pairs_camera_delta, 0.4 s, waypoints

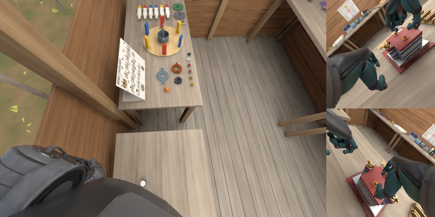R 54 783 532, -5 25 97, 85 -50 17, 18, tips 17 24 106, 17 70 108, 7 43 74, -10 40 66. L -17 644 599, -1 33 94, -99 -11 3, 18, tips 17 -24 107, 17 -70 108, 6 -43 74, -10 -40 66. Base. Camera 927, 0 -33 -94

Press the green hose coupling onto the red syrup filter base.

R: position x=+0 y=+0 z=+0 thumb thumb_x=-1 thumb_y=+0 thumb_z=+0 index index_x=+0 index_y=+0 index_z=+0 middle middle_x=+0 middle_y=+0 middle_z=+0 ring ring_x=+0 ring_y=+0 ring_z=+0 | L: position x=+0 y=+0 z=+0 grip=-1 thumb thumb_x=+1 thumb_y=+0 thumb_z=+1 middle middle_x=+0 middle_y=+0 middle_z=-1 ring ring_x=+0 ring_y=+0 ring_z=+0 | base forward=+13 left=+7 turn_left=-3.3
